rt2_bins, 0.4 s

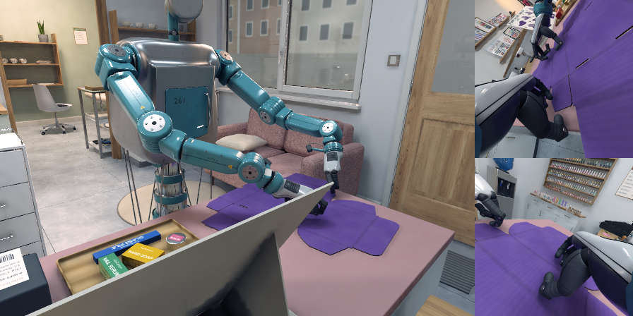R 664 -18 806, 12 42 -90, 95 21 23, 24, tips 17 20 106, 17 74 108, 6 43 74. L 646 190 802, 23 -2 -97, -42 90 -12, 24, tips 16 -20 107, 17 -73 108, 6 -44 74. Base. Camera 1012 -741 1223, -62 72 -31, 76 65 2

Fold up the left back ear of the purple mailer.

0 128 128 125 128 128 128 192 128 128 128 128 128 128 128 128 128 128 126 124 128 128 128 192 128 128 128 128 128 128 128 128 128 128 128 128
